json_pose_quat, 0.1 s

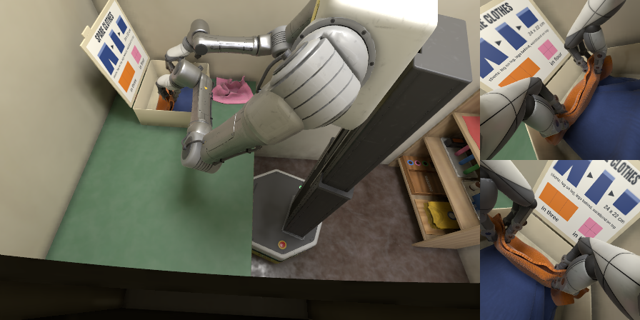R 691 -180 894, 10 5 -99, 89 44 12, 3, tips 16 37 135, 26 55 136, 8 57 136, -11 49 130. L 635 -47 894, 10 -1 -99, -99 12 -11, 2, tips 16 -35 135, 25 -54 136, 7 -54 137, -11 -52 131. Base. Camera 88 538 1654, 17 -47 -87, -92 -39 3
{"right": {"position": [0.691, -0.180, 0.894], "rotation": [0.029, 0.528, 0.847, 0.050], "gripper": 0.003, "thumb": [0.016, 0.037, 0.135], "index": [0.026, 0.055, 0.136], "middle": [0.008, 0.057, 0.136], "ring": [-0.011, 0.049, 0.130]}, "left": {"position": [0.635, -0.047, 0.894], "rotation": [0.035, -0.663, 0.747, -0.039], "gripper": 0.002, "thumb": [0.016, -0.035, 0.135], "index": [0.025, -0.054, 0.136], "middle": [0.007, -0.054, 0.137], "ring": [-0.011, -0.052, 0.131]}, "base": [0.000, 0.000, 0.000]}

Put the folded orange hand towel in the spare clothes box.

{"right": {"position": [0.680, -0.185, 0.886], "rotation": [0.025, 0.528, 0.848, 0.041], "gripper": 0.000, "thumb": [0.021, 0.075, 0.118], "index": [0.020, 0.034, 0.126], "middle": [0.006, 0.044, 0.130], "ring": [-0.011, 0.049, 0.129]}, "left": {"position": [0.625, -0.050, 0.885], "rotation": [0.029, -0.663, 0.747, -0.033], "gripper": 0.000, "thumb": [0.021, -0.072, 0.119], "index": [0.020, -0.034, 0.126], "middle": [0.005, -0.041, 0.130], "ring": [-0.011, -0.051, 0.131]}}
